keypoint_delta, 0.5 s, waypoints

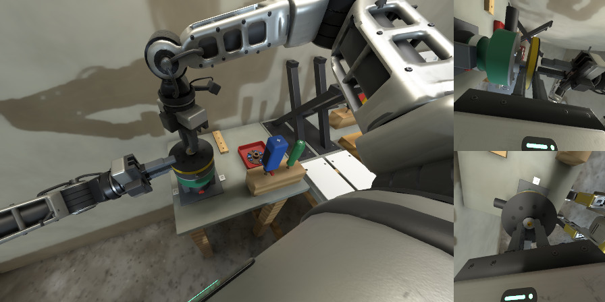R -97 288 283, 0 100 0, 76 0 -65, 21. L -149 326 251, 88 0 47, 0 -100 0, 13. Base. Head -30 48. Camera 497, 0 74 67, 100 0 0

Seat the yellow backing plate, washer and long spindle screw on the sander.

R501509500499500500499500499 L499500500500514501500487501 B500500500
